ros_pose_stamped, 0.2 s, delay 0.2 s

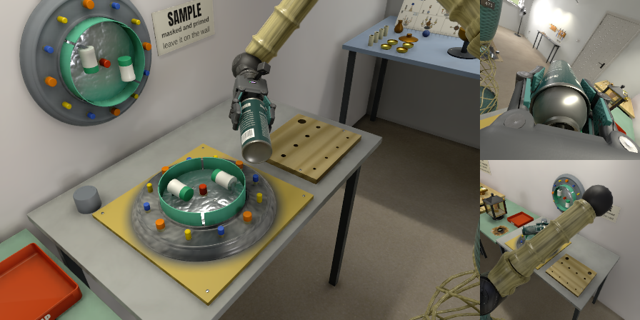R 632 -281 236, -13 98 -14, 96 16 22, 64. Base. Camera 577 495 691, 9 -80 -59, -100 -9 -3
pose: {position: {x: 0.6315, y: -0.2806, z: 0.2362}, orientation: {x: -0.430, y: -0.621, z: -0.484, w: 0.442}}
gripper: {position: 0.0643}
base: {forward: 0.0000, left: 0.0000, turn_left: 0.000}

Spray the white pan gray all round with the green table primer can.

pose: {position: {x: 0.5808, y: -0.2520, z: 0.2295}, orientation: {x: -0.394, y: -0.666, z: -0.444, w: 0.451}}
gripper: {position: 0.0547}
base: {forward: -0.0001, left: 0.0000, turn_left: 0.000}
